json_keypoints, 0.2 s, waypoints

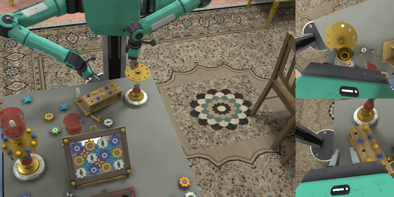R 433 -78 920, -23 54 -81, 92 39 1, 34. L 495 133 1095, 1 0 -100, 98 -19 1, 52. Base. Camera 1793 105 2298, -66 6 -75, 1 100 7
{"right": {"points": [460.4, -142.7, 1017.6, 408.7, -88.9, 919.8, 458.0, -67.7, 920.1]}, "left": {"points": [493.2, 132.7, 1214.7, 530.3, 125.9, 1095.2, 459.2, 139.5, 1094.3]}, "base": [0.0, 0.0, 0.000]}

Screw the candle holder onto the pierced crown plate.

{"right": {"points": [460.8, -142.6, 1017.5, 409.1, -89.0, 919.6, 458.4, -67.8, 919.9]}, "left": {"points": [477.6, 134.1, 1217.4, 511.2, 129.9, 1097.7, 446.4, 139.0, 1097.1]}}
